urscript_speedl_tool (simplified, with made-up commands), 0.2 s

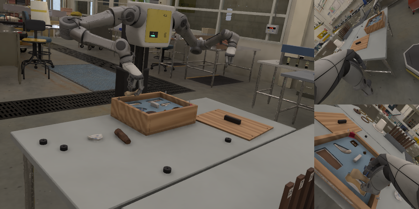R -80 389 1434, -7 100 6, 78 9 -62, 27, tips 15 29 134, 25 73 135, 7 72 136, -11 47 60. L 548 316 2122, 0 100 0, 22 0 97, 23, tips 15 -24 123, 17 -78 124, 7 -47 80, -11 -43 71. Base. Camera 529, 3 30 95, 99 -10 0

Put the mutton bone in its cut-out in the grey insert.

right: speedl(in_tool([0.011, 0.001, 0.106, 0.04, 0.05, 0.57]), a=5)
right: rq_move(225)
right: set_thumb([0.000, 0.000, 0.000])
right: set_index([0.000, 0.000, 0.000])
right: set_middle([0.000, 0.000, 0.000])
right: set_ring([0.000, 0.000, 0.000])
left: speedl(in_tool([0.000, 0.000, 0.000, 0.00, 0.00, 0.00]), a=5)
left: rq_move(198)
left: set_thumb([0.000, 0.000, 0.000])
left: set_index([0.000, 0.000, 0.000])
left: set_middle([0.000, 0.000, 0.000])
left: set_ring([0.000, 0.000, 0.000])
set_base([0.000, 0.000, 0.00])
